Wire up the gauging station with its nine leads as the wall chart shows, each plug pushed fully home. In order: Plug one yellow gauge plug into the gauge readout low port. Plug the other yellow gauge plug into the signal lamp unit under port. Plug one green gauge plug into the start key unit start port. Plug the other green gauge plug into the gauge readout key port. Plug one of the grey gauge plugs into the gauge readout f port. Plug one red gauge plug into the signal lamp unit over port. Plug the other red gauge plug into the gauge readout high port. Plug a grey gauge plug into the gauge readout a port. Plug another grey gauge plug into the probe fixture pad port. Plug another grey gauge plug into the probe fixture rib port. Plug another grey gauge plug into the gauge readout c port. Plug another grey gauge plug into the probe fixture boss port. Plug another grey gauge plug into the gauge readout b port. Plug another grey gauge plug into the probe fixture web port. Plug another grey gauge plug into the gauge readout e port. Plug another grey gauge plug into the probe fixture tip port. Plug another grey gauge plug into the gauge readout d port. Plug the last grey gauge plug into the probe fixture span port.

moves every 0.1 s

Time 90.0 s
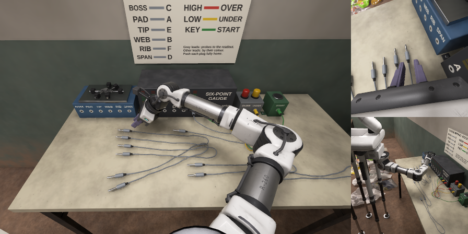C544 R455630374433574507510500600022e564587315 E520544

R472520498
R480522498
R491517499500500500500
R497511500
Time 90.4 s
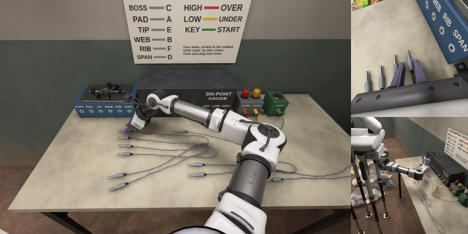C544 R446638373434574506510500600022e559590319 E520544

R499506501
R500505500
R500504500
hold
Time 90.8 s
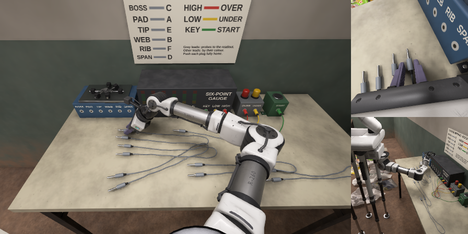C544 R446640373434574507510500600022e559591319 E520544

hold
R500500500500500500477
hold
hold
